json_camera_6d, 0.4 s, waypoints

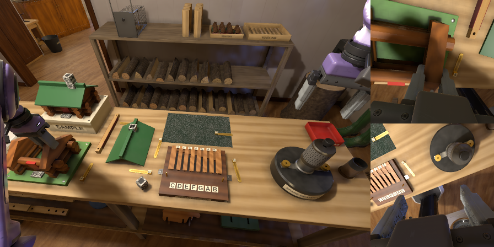R 341 -40 422, 0 69 73, 95 23 -22, 94. L -502 78 630, 15 69 71, 98 -3 -18, 27. Base. Camera 1488, 0 -69 -73
{"right": {"position": [0.341, -0.040, 0.422], "rotation": [0.316, -0.688, 0.654, 0.949, 0.231, -0.215], "gripper": 0.094}, "left": {"position": [-0.502, 0.078, 0.630], "rotation": [0.101, -0.721, 0.686, 0.984, -0.030, -0.176], "gripper": 0.027}, "base": [0.000, 0.000, 0.000]}

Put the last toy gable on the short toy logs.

{"right": {"position": [0.341, -0.040, 0.422], "rotation": [0.316, -0.688, 0.654, 0.949, 0.231, -0.215], "gripper": 0.094}, "left": {"position": [-0.497, 0.080, 0.632], "rotation": [0.100, -0.723, 0.684, 0.994, 0.047, -0.095], "gripper": 0.018}, "base": [0.000, 0.000, 0.000]}
